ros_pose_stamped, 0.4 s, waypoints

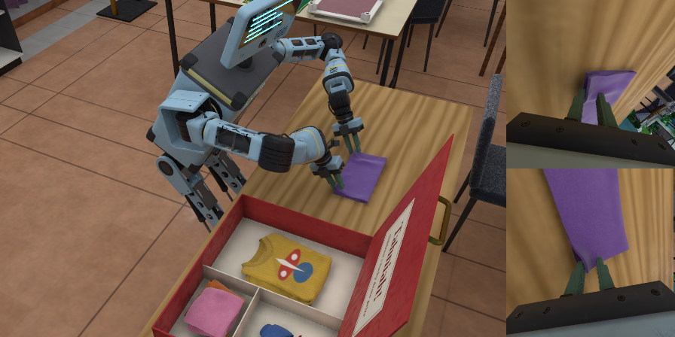R 522 -32 833, 50 7 -86, 87 -6 50, 22. L 519 187 835, 50 -29 -82, 85 1 52, 22. Base. Camera 793 -1297 2056, -32 67 -67, 90 44 0
right_pose: {position: {x: 0.5225, y: -0.0323, z: 0.8328}, orientation: {x: 0.695, y: 0.670, z: 0.212, w: 0.154}}
right_gripper: {position: 0.0217}
left_pose: {position: {x: 0.5195, y: 0.1868, z: 0.8350}, orientation: {x: 0.698, y: 0.649, z: 0.089, w: 0.290}}
left_gripper: {position: 0.0221}
base: {forward: 0.0000, left: 0.0000, turn_left: 0.000}

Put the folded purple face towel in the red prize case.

right_pose: {position: {x: 0.4993, y: -0.0321, z: 0.8478}, orientation: {x: 0.695, y: 0.669, z: 0.212, w: 0.154}}
right_gripper: {position: 0.0257}
left_pose: {position: {x: 0.4970, y: 0.1866, z: 0.8489}, orientation: {x: 0.698, y: 0.649, z: 0.089, w: 0.290}}
left_gripper: {position: 0.0261}
base: {forward: 0.0000, left: -0.0001, turn_left: 0.000}
